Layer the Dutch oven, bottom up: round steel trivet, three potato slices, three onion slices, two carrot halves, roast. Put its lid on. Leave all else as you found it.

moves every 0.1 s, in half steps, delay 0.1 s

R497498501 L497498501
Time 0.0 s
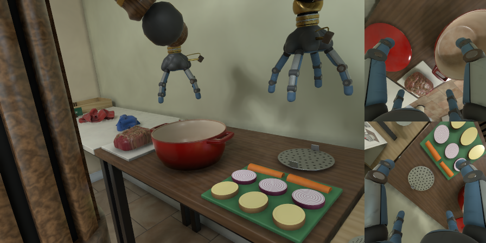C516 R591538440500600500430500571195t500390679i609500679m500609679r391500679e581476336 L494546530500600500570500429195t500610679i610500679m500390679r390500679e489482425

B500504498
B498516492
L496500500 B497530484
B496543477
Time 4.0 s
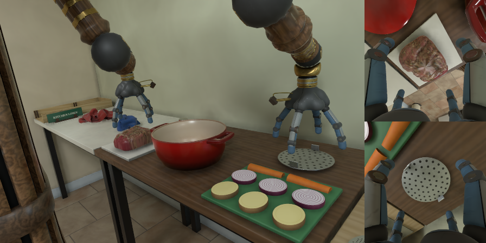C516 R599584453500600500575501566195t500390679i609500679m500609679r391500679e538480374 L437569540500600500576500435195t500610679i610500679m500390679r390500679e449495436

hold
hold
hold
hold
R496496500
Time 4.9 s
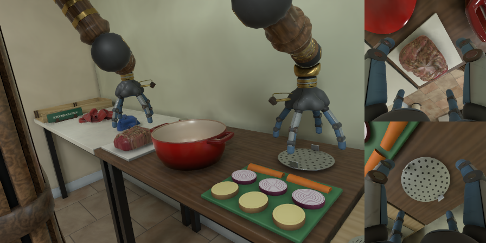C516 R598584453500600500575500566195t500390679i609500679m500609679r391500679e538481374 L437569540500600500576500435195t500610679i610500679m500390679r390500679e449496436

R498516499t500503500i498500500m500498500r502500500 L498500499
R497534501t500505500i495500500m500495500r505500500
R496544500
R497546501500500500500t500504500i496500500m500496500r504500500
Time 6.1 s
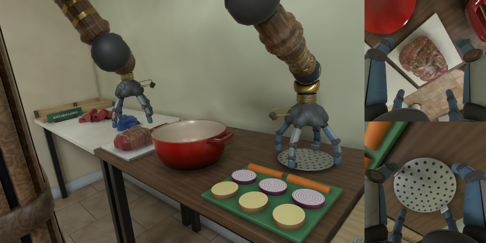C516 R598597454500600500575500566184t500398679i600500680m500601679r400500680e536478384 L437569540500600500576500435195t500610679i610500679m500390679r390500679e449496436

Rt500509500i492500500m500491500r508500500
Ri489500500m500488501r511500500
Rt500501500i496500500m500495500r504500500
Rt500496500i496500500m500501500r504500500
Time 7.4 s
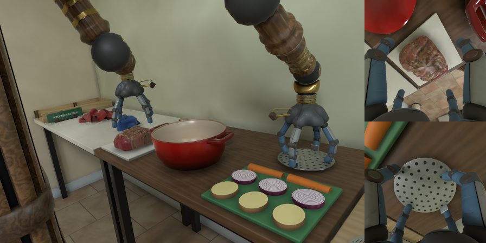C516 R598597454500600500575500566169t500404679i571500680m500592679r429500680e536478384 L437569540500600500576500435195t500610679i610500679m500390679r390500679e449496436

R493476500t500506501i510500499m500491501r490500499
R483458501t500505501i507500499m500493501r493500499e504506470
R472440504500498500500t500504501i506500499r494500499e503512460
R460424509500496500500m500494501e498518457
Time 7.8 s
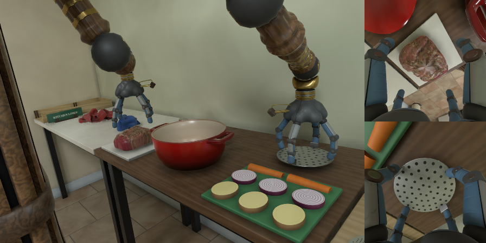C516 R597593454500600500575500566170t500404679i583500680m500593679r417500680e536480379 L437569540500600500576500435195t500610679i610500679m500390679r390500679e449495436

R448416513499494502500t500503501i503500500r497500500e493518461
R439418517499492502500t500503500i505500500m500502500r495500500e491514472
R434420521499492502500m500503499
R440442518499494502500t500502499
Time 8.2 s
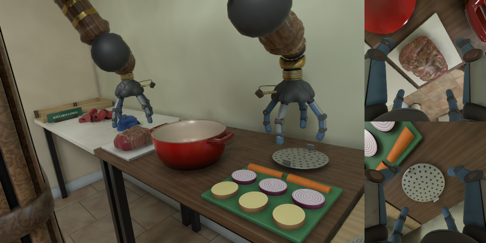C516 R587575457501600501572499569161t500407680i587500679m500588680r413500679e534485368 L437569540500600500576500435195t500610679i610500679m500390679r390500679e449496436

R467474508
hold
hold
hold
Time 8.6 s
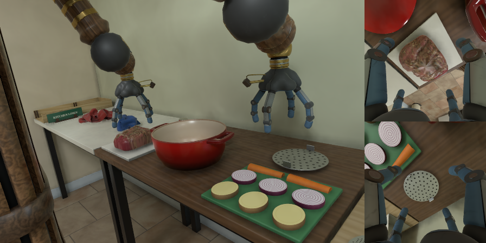C516 R579567460500600500571500571162t500409679i590500679m500591679r410500679e532487366 L437569540500600500576500435195t500610679i610500679m500390679r390500679e449496436

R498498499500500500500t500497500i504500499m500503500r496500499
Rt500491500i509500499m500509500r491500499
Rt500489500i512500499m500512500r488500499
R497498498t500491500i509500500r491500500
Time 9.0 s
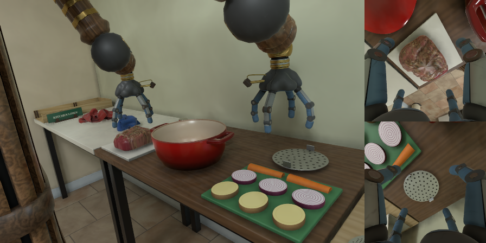C516 R579567460500600500571500571168t500406679i594500679m500594679r406500679e532487366 L437569540500600500576500435195t500610679i610500679m500390679r390500679e449496436

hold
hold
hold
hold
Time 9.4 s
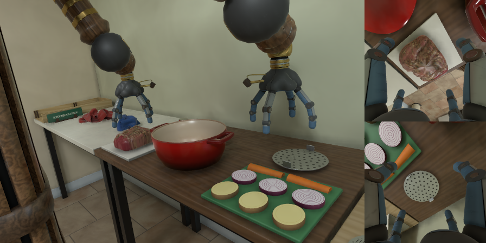C516 R579567460500600500571500571186t500397679i603500679m500603679r397500679e532487366 L437569540500600500576500435195t500610679i610500679m500390679r390500679e449496436

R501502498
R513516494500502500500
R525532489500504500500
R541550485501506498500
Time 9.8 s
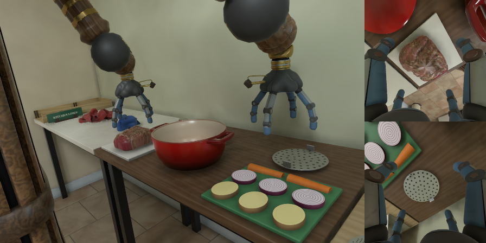C516 R580569459500600500571500570186t500397679i603500679m500603679r397500679e533487367 L437569540500600500576500435195t500610679i610500679m500390679r390500679e449496436

R552564480501508498500
R549574480500508500500
R539576486
R519566492501502498500
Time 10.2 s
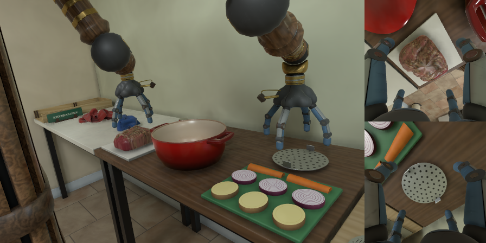C516 R591584455499600500575501567186t500397679i603500679m500603679r397500679e535484373 L437569540500600500576500435195t500610679i610500679m500390679r390500679e449496436

R505550496
R498536496
R497520498
R498508499
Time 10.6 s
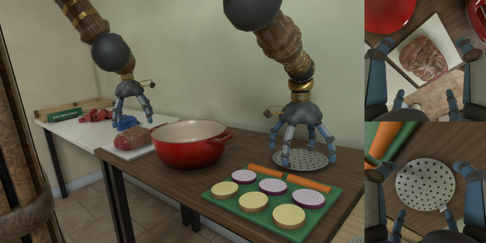C516 R594596454499600500575501566186t500397679i603500679m500603679r397500679e535481380 L437569540500600500576500435195t500610679i610500679m500390679r390500679e449496436

R498500499
hold
hold
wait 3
R498498496
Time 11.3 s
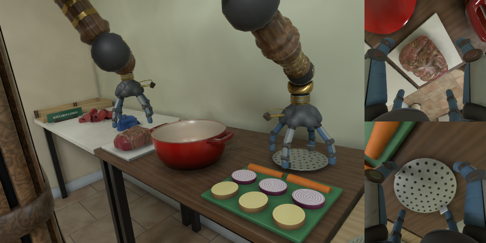C516 R594598455500600500575500566186t500397679i603500679m500603679r397500679e534481381 L437569540500600500576500435195t500610679i610500679m500390679r390500679e449496436

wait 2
Rt500502500i499500500m500498500r501500500
Rt500508500i493500500m500493500r507500500
Rt500512500i488500500m500488500r512500500
Rt500503501i495500501m500495501r505500501
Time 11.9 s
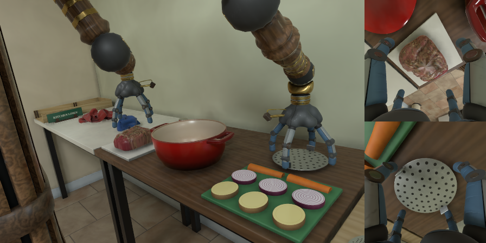C516 R594598454500600500575500566181t500400679i601500679m500601679r399500679e534481381 L437569540500600500576500435195t500610679i610500679m500390679r390500679e449496436

Rt500505501i491500502m500490502r509500502
Rt500510502i485500503m500483503r515500503
Rt500513502i483500503m500482503r517500503
Rt500515501i485500501m500480502r515500501
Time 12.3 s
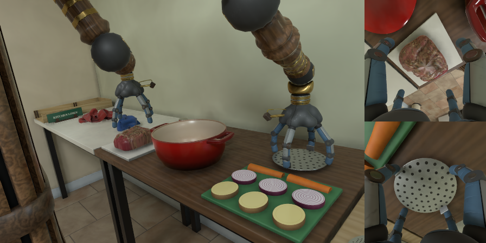C516 R594598454500600500575500566170t500405679i589500681m500594680r411500681e534481381 L437569540500600500576500435195t500610679i610500679m500390679r390500679e449496436

Rt500516500i490500499m500479501r511500499
R497492498i494500499m500478501r507500499
R494482499t500514501i499500499m500479501r501500499
R489464503t500510501i509500499m500485501r491500499e506502478
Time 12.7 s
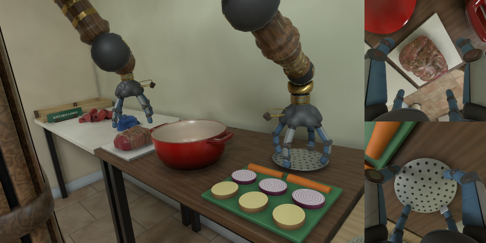C516 R594597454500600500575500566168t500407679i575500681m500594679r425500681e534481381 L437569540500600500576500435195t500610679i610500679m500390679r390500679e449496436

R479446504500498500500t500507501i513500499m500489501r487500499e505506468
R471426506500496500500t500505501i510500500m500493501r490500500
R462414510500494500500t500504501i507500500m500494501r493500500
R451410512499492502500t500503501i505500500m500495501r495500500
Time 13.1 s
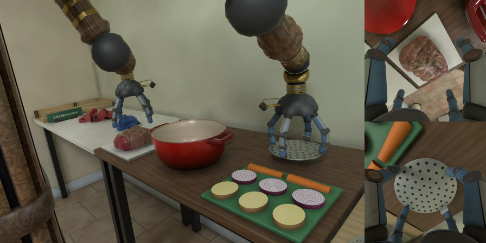C516 R590586456500600500574499567170t500406679i585500680m500595679r415500680e534485372 L437569540500600500576500435195t500610679i610500679m500390679r390500679e449496436

R443410517499492502500i504500499m500496500r496500499
R434422521499492502500e495506490
R423436524499492502500t500507501i496500500m500491501r503500500e492506498
R412450526499494502500t500511501i489500501m500484502r511500501e485510505
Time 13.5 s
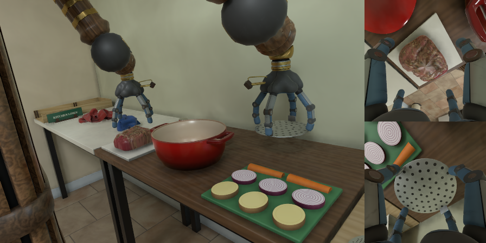C516 R578567459500600501570499571171t500405679i590500680m500596679r410500680e531488365 L437569540500600500576500435195t500610679i610500679m500390679r390500679e449496436

R404464529499494502500t500515501i483500501m500477502r517500501e479512511
R400476531499492502500t500514501i487500501m500478502r513500501e476514516
R400486531500492500500t500515501i493500500r508500500e475512518
R398494530500492500500t500511501i503500500m499484502r497500500e474512520
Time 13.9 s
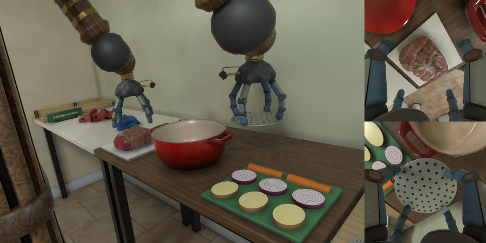C516 R557559466500600500566500575168t500407679i576500681m500595679r424500681e525492366 L437569540500600500576500435195t500610679i610500679m500390679r390500679e449496436

R398496530499492502500t500509500i508500499m499488501r492500499e475510522
R398498530499492502500t500506500i510500499m500490501r490500499e476510525
R401498529500494500500i509500499m500491501r491500499e477508526
R401504529500494500500t500505501i507500499m501492501r493500499
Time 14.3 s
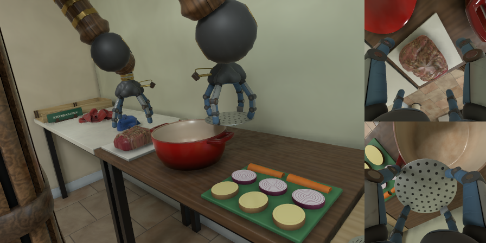C516 R535558472500600500562500579169t500407678i581500680m499596678r419500680e519495369 L437569540500600500576500435195t500610679i610500679m500390679r390500679e449495436

R401512529500492500500t500504501m500493501
R406526528502492501500i504500500r496500500
R413544525502492501500i503500500m500494501
R426564519502492501500r498500500e479504523
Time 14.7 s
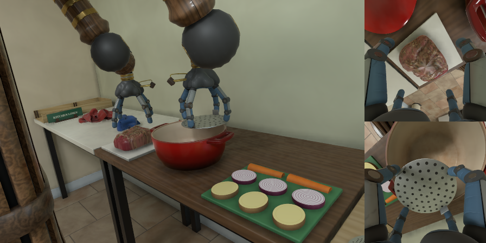C516 R513562479501600500558500582170t500406679i588500679m500596678r412500679e512497375 L437569540500600500576500435195t500610679i610500679m500390679r390500679e449495436

R444578515502492501500
R464588509502494501500t500508501i495500500m500488501r505500500
R480594502502494501500t500512501i490500501m500483502r510500501
R493580500t500512501i489500501m500482502r511500501
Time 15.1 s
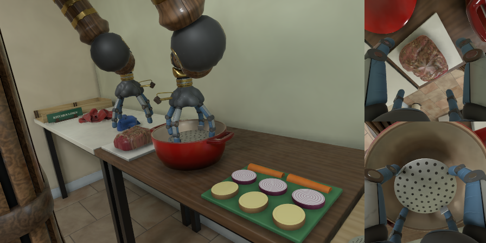C516 R500579483500600499553501585170t500406679i589500679m500595678r411500679e507498380 L437569540500600500576500435195t500610679i610500679m500390679r390500679e449495436

R499560497t500511501i494500501m500485502r506500501
R502542497t500508501i501500500m500488502r499500500
R499526497t500506500i506500499m500490501r494500499
R501512498t500505501i507500499m500492501r493500499
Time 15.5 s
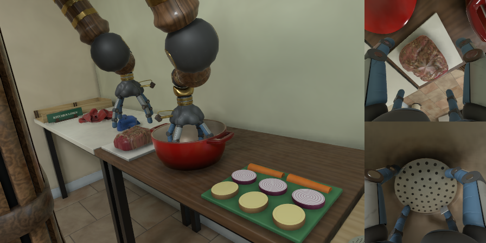C516 R499594483500600500551500586169t500406679i580500680m500595678r420500680e504499382 L437569540500600500576500435195t500610679i610500679m500390679r390500679e449495436

Ri506500499r494500499
Rt500505501i505500500m500493501r495500500
Rm500494501
Rt500504501
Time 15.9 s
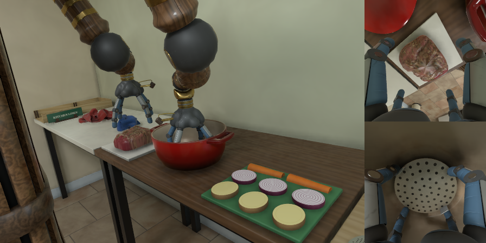C516 R499596484500600500552500586170t500406679i588500680m500595678r412500680e504499383 L437569540500600500576500435195t500610679i610500679m500390679r390500679e449495436

Ri502500500r498500500
Rt500506501i499500500m500492502r501500500
R500498496t500509501i493500500m500487502r507500500
Rt500513501i487500501m500481502r513500501
Rt500516501i484500501m500476502r516500501
Rt500514501i492500501m500480502r508500501
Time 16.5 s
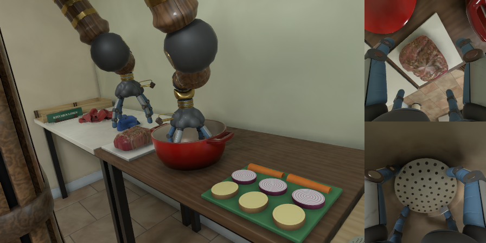C516 R499596483500600500552500586169t500407679i581500680m500595679r419500680e504499382 L437569540500600500576500435195t500610679i610500679m500390679r390500679e449495436

Rt500510501i501500500m500485502r499500500
R501496498t500506501m500490502
R501486498t500501500i502500500m500498500r498500500e511496502
R499470497t500499500m500501500e513496498
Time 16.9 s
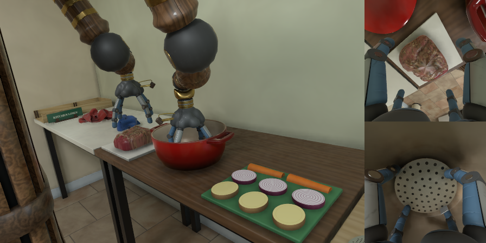C516 R499596483500600500552500586170t500406679i578500681m500595679r422500680e504499382 L437569540500600500576500435195t500610679i610500679m500390679r390500679e449495436

R499452497t500499500i501500500m500501500r499500500
R498436496t500498500m500501500
R500420493t500497500i507500500m500504500r493500500
R502412489t500491500i519500499m500509500r481500499
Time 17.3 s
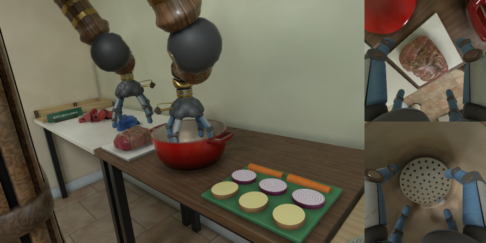C516 R499584483500600501551500586173t500404679i579500681m500597678r421500681e506499380 L437569540500600500576500435195t500610679i610500679m500390679r390500679e449495436

R503414483t500491500i521500499m500509500r479500499e519496488
R505424480t500496500i516500498m500504500
R505444480m500499500
R502466485t500503500m500496500r497500499
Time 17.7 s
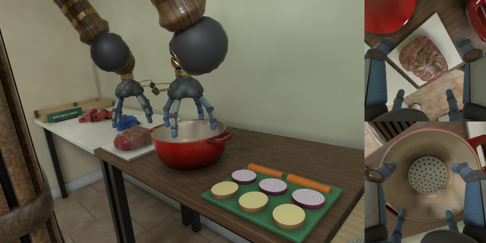C516 R500566480500600501552499586190t500396679i599500680m500605678r400500680e508499376 L437569540500600500576500435195t500610679i610500679m500390679r390500679e449496437

R501486491r499500499
R500496496m500498500
hold
hold
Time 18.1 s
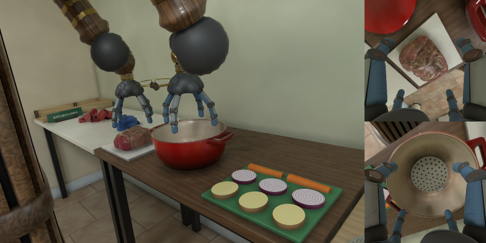C516 R501563478500600500552500586184t500399679i601500679m500602679r399500679e508499374 L437569540500600500576500435195t500610679i610500679m500390679r390500679e449495436

Rt500510502i489500502m500489502r510500502
Rt500526505i483500503m500483503r517500503
Rt500526505i484500503m500483503r517500503
Rt500520502i483500502m500483502r517500502
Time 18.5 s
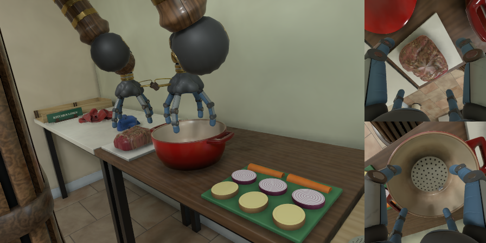C516 R501563478500600500552500586156t500415682i590500681m500590681r410500681e508499374 L437569540500600500576500435195t500610679i610500679m500390679r390500679e449495436

Rt500511499i483500501m500483501r517500501
Rt500507499i483500501m500483501r516500501
Rt500507498i483500500m500483500r514500501
Rt500508497i483500499m500483499r512500501
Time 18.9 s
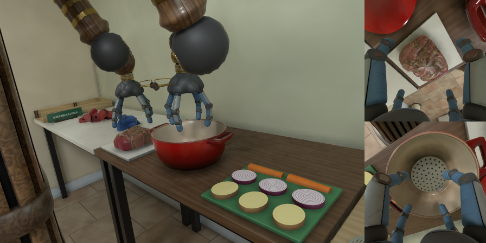C516 R501563478500600500552500586121t500431682i571500683m500571682r429500683e508499374 L437569540500600500576500435195t500610679i610500679m500390679r390500679e449495436

Rt500509496i484500498m500484498r512500500
Ri484500498m500488498r512500500
Rt500502499i484500497m500491498r512500500
Ri484500496m500495498r511500500
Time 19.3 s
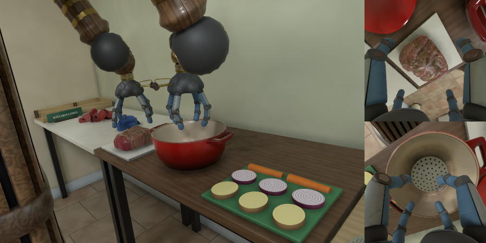C516 R501563478500600500552500586094t500440679i551500681m500554680r443500683e508499374 L437569540500600500576500435195t500610679i610500679m500390679r390500679e449495436

R499498495i484500495r511500499
R504496477500498500500i485500495r512500499
R510496460500494500500i485500494r512500498
R515498448500494500500i486500493r511500498e473520456
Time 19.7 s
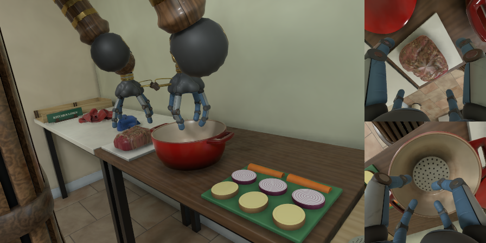C516 R502563475500600500550500586090t500440679i533500675m500550679r456500682e507500372 L437569540500600500576500435195t500610679i610500679m500390679r390500679e449495436

R516498442498494499500i486500493r511500498e463522452
R514498441498494499500i486500492r511500498e466518452
R514500441498494499500i487500492r511500498e471514455
R514500445498494499500i487500491r511500497e489508456
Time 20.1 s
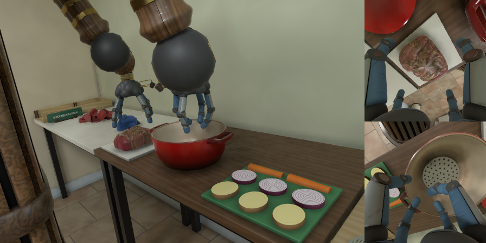C516 R505562463500600501546499589090t500440679i516500667m500550679r469500680e499505361 L437569540500600500576500435195t500610679i610500679m500390679r390500679e449496437

R516500449498494499500i488500491r511500497e517496456
R515500448497494501500i488500490r511500496e542486453
R518500439497494501500i489500490r511500496e567476442
R523500423497492501500i490500489r511500496e579466426
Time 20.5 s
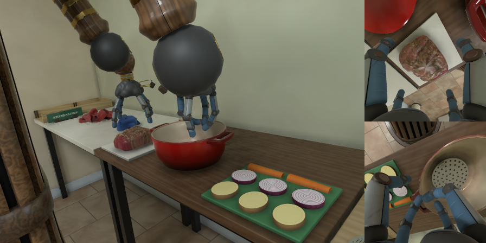C516 R509563452500600501542499591090t500440679i502500656m500550679r482500676e501505350 L437569540500600500576500435195t500610679i610500679m500390679r390500679e449495437

R526502410499490502500i490500489r510500496e565464415
R528508403499488502500i491500489r510500496
R526522402499488502500i491500488r510500495
R523546411497488501500i492500488r510500495
